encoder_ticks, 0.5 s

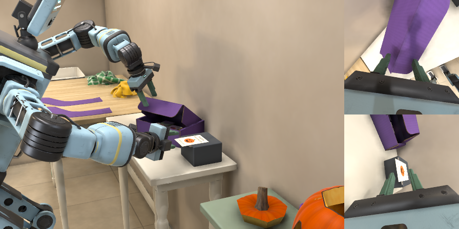R joints 92 84 -86 117 -97 -6 91, 546 -326 100, 80 55 -25, 29 2 96, 38. L joints 143 3 -107 84 90 -79 26, 570 -23 167, 39 12 -92, -73 -56 -38, 58. Torso joints 345. Base. Camera 88 -1473 584, 35 88 -30, 93 -38 -2
3097,3008,1072,3379,943,1980,3088,38,3678,2079,830,3006,3070,1144,2348,58,345,0,0,2048

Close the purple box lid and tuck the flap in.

3131,3002,1055,3395,1295,2013,2742,38,3687,2087,822,3039,3047,1156,2336,58,344,0,0,2048
